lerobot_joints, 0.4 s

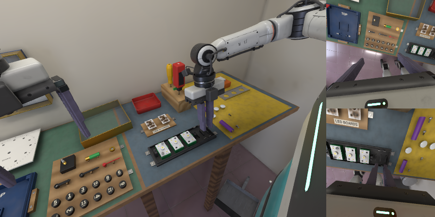R joints 82 62 -96 116 -89 83 -104, 350 -256 62, -18 7 -98, -37 -93 1, 20. L joints 108 34 -96 93 -75 93 -122, 478 156 243, 0 0 -100, 0 -100 0, 128. Torso joints 392. Base. Camera 179 126 474, 56 -55 -62, -74 -66 -9
{"right_j1.pos": 82.0, "right_j2.pos": 61.8, "right_j3.pos": -95.9, "right_j4.pos": 116.3, "right_j5.pos": -88.6, "right_j6.pos": 82.9, "right_j7.pos": -104.5, "right_grip.pos": 15, "left_j1.pos": 108.4, "left_j2.pos": 34.5, "left_j3.pos": -96.2, "left_j4.pos": 93.1, "left_j5.pos": -74.7, "left_j6.pos": 93.5, "left_j7.pos": -121.6, "left_grip.pos": 100, "t1.pos": 391.9, "forward.pos": 0.0, "left.pos": 0.0, "turn_left.pos": 0.0}

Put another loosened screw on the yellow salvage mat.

{"right_j1.pos": 82.9, "right_j2.pos": 43.8, "right_j3.pos": -95.3, "right_j4.pos": 108.1, "right_j5.pos": -93.4, "right_j6.pos": 82.2, "right_j7.pos": -93.5, "right_grip.pos": 15, "left_j1.pos": 108.5, "left_j2.pos": 34.5, "left_j3.pos": -96.2, "left_j4.pos": 93.1, "left_j5.pos": -74.6, "left_j6.pos": 93.5, "left_j7.pos": -121.6, "left_grip.pos": 100, "t1.pos": 391.0, "forward.pos": 0.0, "left.pos": 0.0, "turn_left.pos": 0.0}
